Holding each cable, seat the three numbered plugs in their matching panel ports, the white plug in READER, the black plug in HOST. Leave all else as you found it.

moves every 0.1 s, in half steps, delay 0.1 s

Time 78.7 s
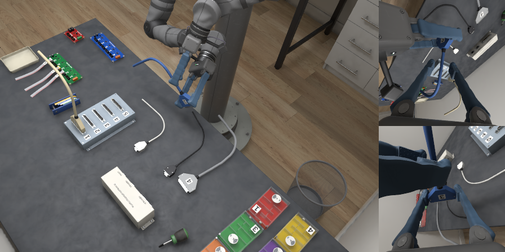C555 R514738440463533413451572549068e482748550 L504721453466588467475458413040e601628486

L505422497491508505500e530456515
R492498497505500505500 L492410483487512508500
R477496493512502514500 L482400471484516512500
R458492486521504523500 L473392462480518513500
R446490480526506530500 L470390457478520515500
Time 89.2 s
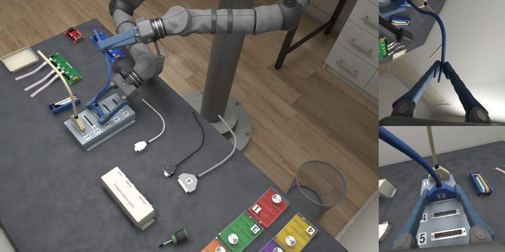C555 R435755438429541442437500578067e448729552 L445693457407524473497419441007e588672483

R502500500
R500500500500500500513
hold
hold
hold
hold
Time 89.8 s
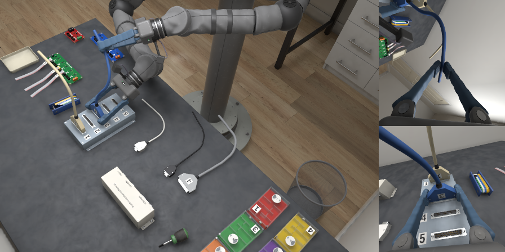C555 R435755438429540442437500578068e448729552 L445693456407524473497419441007e588672483

hold
R502496500
R504482503500496500500
R507466505500494500500
R507454507500492500500
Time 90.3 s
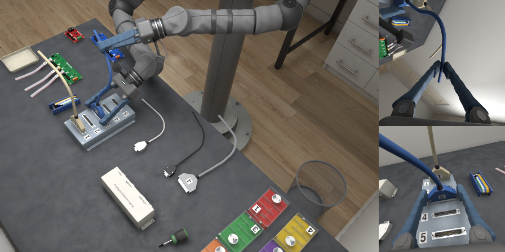C555 R435754438430541442436500577080e448729552 L445693456407524473497419441007e588672483

R509454507500492500500
R507468505
R504482503
hold
R500498498500500500460
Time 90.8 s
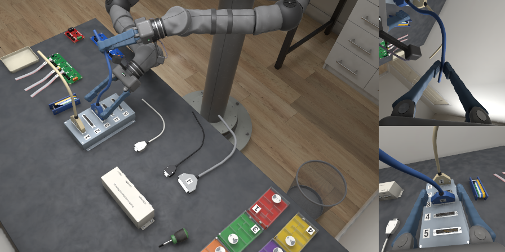C555 R437747439432541439433500574080e445727554 L445693456407524473496419441007e588672483

R500500500500500500460
R500500500500500500460
hold
R500500500500500500460
R500506500502500500490
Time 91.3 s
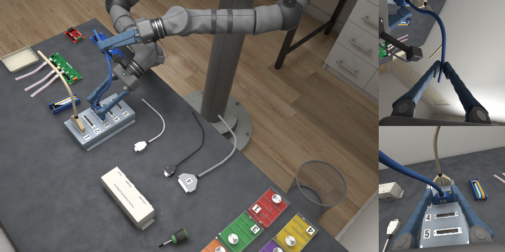C555 R437745439432540439433500574048e445727554 L445693457407524473497419441007e588672483

R500508500502500500490
R500508500502500500490
R500510500502500498490
R500510500500500498490
R500510500500500498490
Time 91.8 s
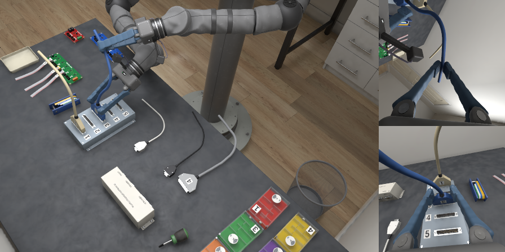C555 R437745439432540439433500574045e445727553 L445693456407524473497419441007e588672483

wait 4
R500518500504500499500e496496499
R500526500505500497500
R500534500507498495500
R500542500
R502550502507498493500
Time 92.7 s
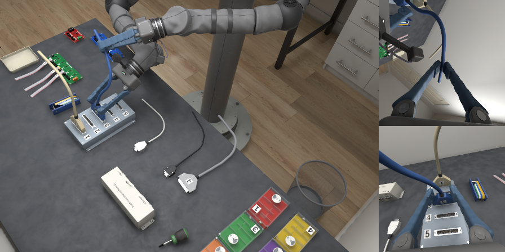C555 R437745439432540439433500574044e444726553 L445693457407524473497419441007e588672483

R502556502509498493500
R502554502
R504554503
hold
hold
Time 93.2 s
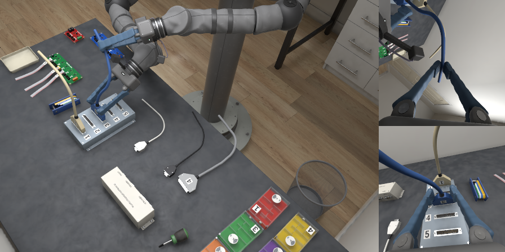C555 R436746439433541439433501574044e444726553 L445693457407523473497419441007e588672483

R504554503509498495538
hold
hold
L498502498
hold
hold
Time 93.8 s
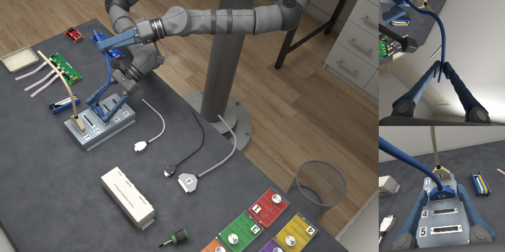C555 R437753439434545440432499574082e444726554 L445693456407524473497419441007e588672483

R498500498498500502500
R497502495495500503500
R493504495493502507500
R491506495493502507500
R493506495
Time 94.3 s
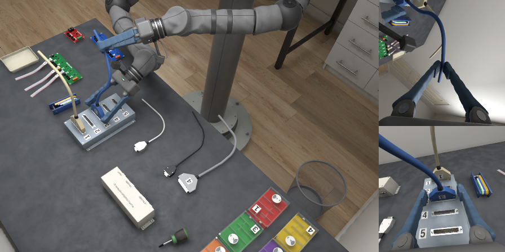C555 R436753438433542439433500574082e444727554 L445693456407524473497419441007e588672483

R499504496495500503500
R500502498
hold
R500500500500500500460
R500500500500500500460
R500500500500500500460
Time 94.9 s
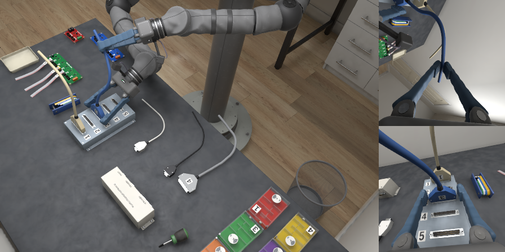C555 R436754438432539438433500574082e445727554 L445693456407524473497419441007e588672483

hold
R500500500500500500460
R500500500500500500490
R500500500500500500490
R500500500500500500490
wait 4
R500502500502500498500
R500504500505500497500
R500506500507502495500
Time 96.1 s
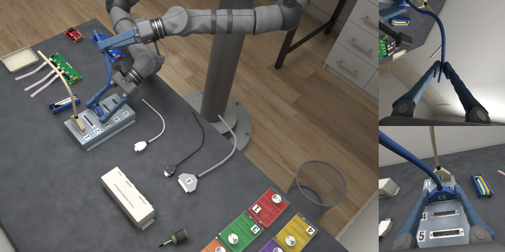C555 R435754438432539438433500574068e445727554 L445693456407524473497419441007e588672483

R500508500507502495500
R500510500507502495500
R500512500507502495500
hold
R500510500
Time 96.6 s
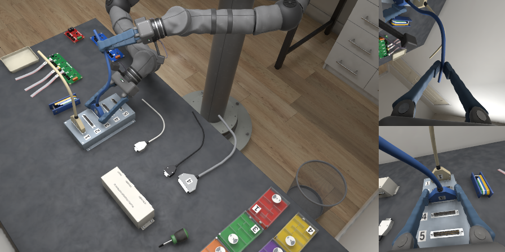C555 R435754438433543440433500574068e445727553 L445693457407524473497419441007e588672483

R500502500502502500500
R498494500
R498492500
hold
hold
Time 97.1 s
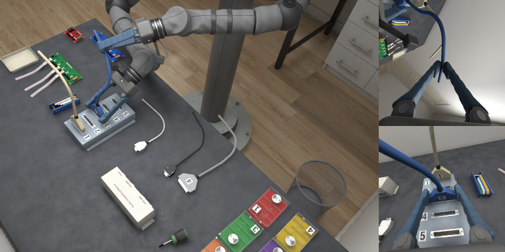C555 R435754438433545440433500574068e445727553 L445693456407524473497419441007e588672483

R500496500
R500500500 L500500500500500500523
hold
hold
hold
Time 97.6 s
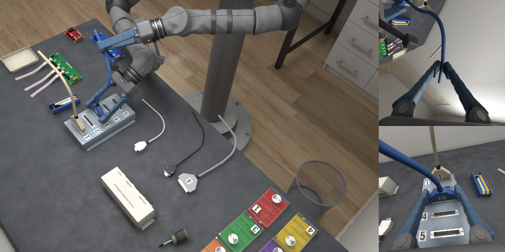C555 R435754438433545441433499575068e445727553 L444693456407524473497419441014e588672483

hold
hold
R500500500500502502527
hold
hold
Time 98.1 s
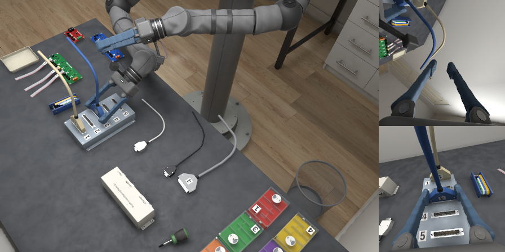C555 R435754438433544440433499575068e445727553 L445693456407524473497419441030e588672483

hold
hold
hold
R504500503 L504498501
R520488517 L521490505
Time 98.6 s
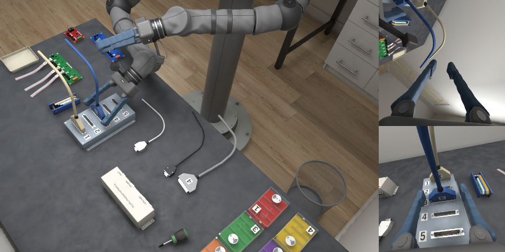C555 R435754438432544441434499575095e445727552 L445693456407524473497419441030e588672483

R539476534 L543480512
R548470542 L558474515
R545472539 L562472517
R529482524500500500500 L556476516
R514490512 L545480513
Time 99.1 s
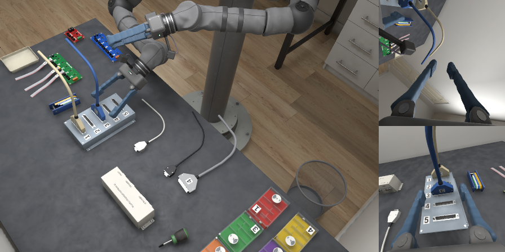C555 R443749444433544441434499575095e447729555 L454689459407524473497419441030e597672480

L527488508
L514496504
hold
hold
L500500500
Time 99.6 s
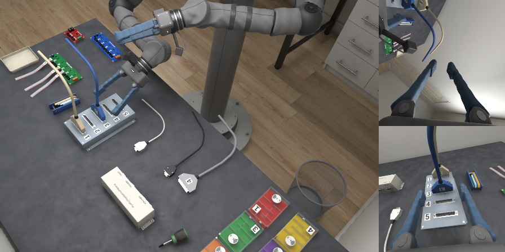C555 R444748445433544441434499575095e447730556 L459687461407524473497419441030e603671478

hold
R513498508502496498510 L511510492501498492500
R536496519505488497500 L532526474504496476500
R559492535505478495500 L557546456504496460500
R576490544507472493500 L577560445503498450500e508316515
R580488546507470493500 L584564438502502446500e488300537
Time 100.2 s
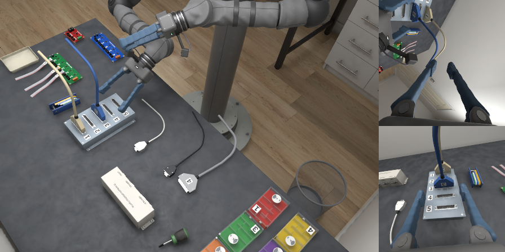C555 R450747449438547437428499570103e446730558 L464692457411537472486421440030e605662477

R571490541507474495500 L582554435499504451500e479332543
R558492535505480495500 L574542438496506459500e492406527
R549494527505482495500 L566540447495508463496
R545494525505484497500 L572552448494516461500
R541494522505484497500 L585566444490524456500
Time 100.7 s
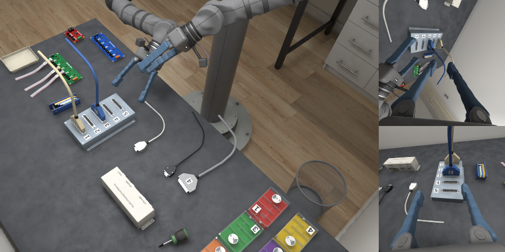C555 R463746457451552429417499556105e442728565 L480703444426562474461428442029e604635482

R530496517 L594576437487534454500
L599576434482540455500
L597576433478544458500e522562485
L597574433473546462500e520552489
L593572435470548467500e522546491
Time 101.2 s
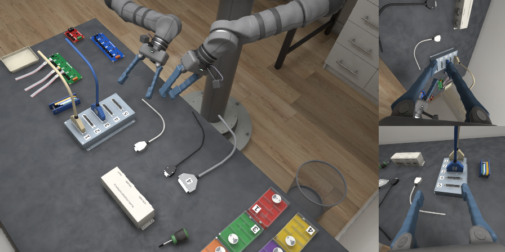C555 R468745459456553428414499552105e441727567 L499718431443580482428440465026e611650477

L588570436468548471500
L582566437466548473500
L580562439463548474500
L578560441461548476500
L575560444461548478500
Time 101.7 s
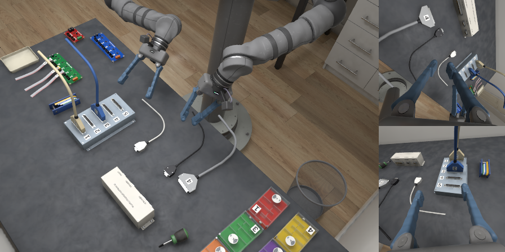C555 R468745459456553428414500552105e441727567 L517732418454586480411454506026e616660475

L571556446458546482500e541532496
L568554447458546482500e543530498
L566554449456546481500e545528499
L564552451454544483500
L559548454456542483500
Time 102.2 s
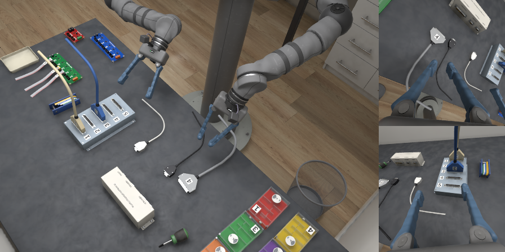C555 R468745459456553428414500551105e441727567 L532744407458585470415475547026e624668475

L557544458458536486500
L546536464463530488500
L536530473471524492500
L523518481483516493500
hold
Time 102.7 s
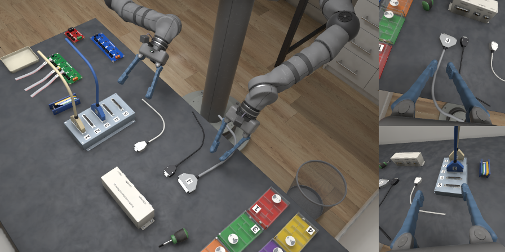C555 R468745459456553428414500551105e441727567 L542752399456579458428498569026e633674475

hold
L500500498498500500500
hold
hold
hold
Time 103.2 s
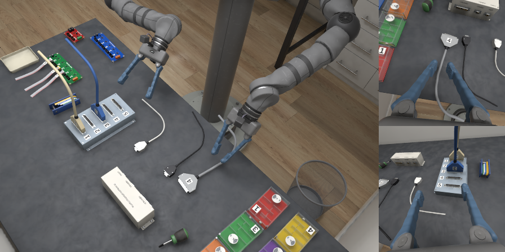C555 R468745459456553428414500552105e441727567 L543752398456579457430500571026e634675475

L495518495500498500500
L491534493
L487546490
L487546490500498500500
L491542493
